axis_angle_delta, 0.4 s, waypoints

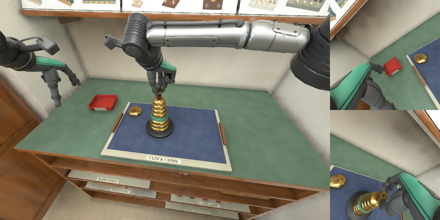R 556 -3 220, 0 -1 -100, 87 -50 0, 20, tips 14 30 124, 24 65 125, 6 64 124, -10 40 62, -21 40 55. L 537 302 233, 0 1 -100, -100 0 0, 96, tips 15 12 123, 24 -105 124, 6 -106 125, -10 -40 66, -21 -39 60. Base. Camera 163 -3 483, 73 -4 -68, -5 -100 1

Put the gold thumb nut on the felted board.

right position: 0.1 -0.1 0.2; rotation: 0.01 0.01 1.00 53.6; gripper: 0.5; thumb: 0.3 1.6 -0.5; index: -0.1 -0.9 -0.3; middle: 0.0 -0.6 -0.2; ring: 0.0 0.1 -0.4; little: 0.0 0.0 -0.3
left position: 0.0 -0.1 0.1; rotation: -0.67 -0.67 0.30 0.2; thumb: 0.0 0.0 0.0; index: 0.0 0.0 0.0; middle: 0.0 0.0 0.0; ring: 0.0 0.0 0.1; little: 0.1 0.1 0.0
base: 0.0 0.0 0.0
